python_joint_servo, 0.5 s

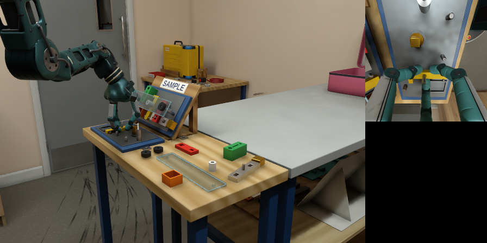R joints -43 6 88 -36 -80 -107, 387 208 879, -1 5 -100, -89 46 3, 21, tips 0 -17 151, 14 8 151, -19 11 152. Torso joints 825. Base. Camera 22 -719 1192, 52 80 -29, 84 -55 -1
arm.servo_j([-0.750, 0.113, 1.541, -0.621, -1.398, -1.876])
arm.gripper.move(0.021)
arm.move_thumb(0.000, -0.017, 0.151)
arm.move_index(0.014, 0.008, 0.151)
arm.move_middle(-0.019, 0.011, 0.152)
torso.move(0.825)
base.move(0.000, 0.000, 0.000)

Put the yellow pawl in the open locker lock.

arm.servo_j([-0.749, 0.114, 1.539, -0.621, -1.397, -1.876])
arm.gripper.move(0.050)
arm.move_thumb(0.000, -0.034, 0.152)
arm.move_index(0.030, 0.017, 0.152)
arm.move_middle(-0.028, 0.016, 0.152)
